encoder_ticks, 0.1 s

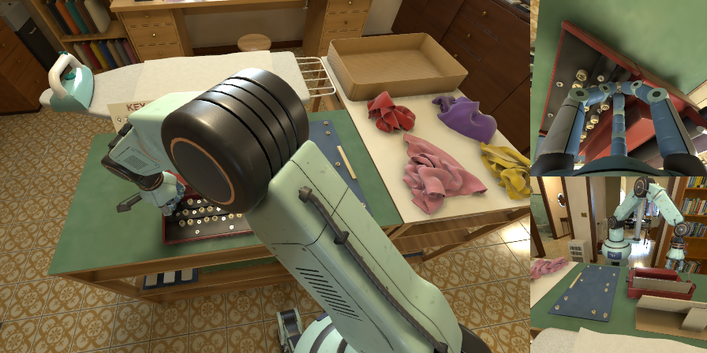R joints -48 41 86 -17 43 57, 403 423 896, 14 0 -99, 99 4 14, 8, tips 0 -12 146, 11 6 146, -10 6 147. Torso joints 277. Base. Head -8 56. Camera 43 200 1515, 55 -8 -83, -14 -99 0
1506,2518,3029,1852,2536,2695,8,0,-12,146,11,6,146,-10,6,147,277,0,0,2048,1958,2687

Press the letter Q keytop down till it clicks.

1504,2521,3023,1848,2546,2755,9,0,-12,147,11,6,147,-11,6,147,277,0,0,2048,1958,2686
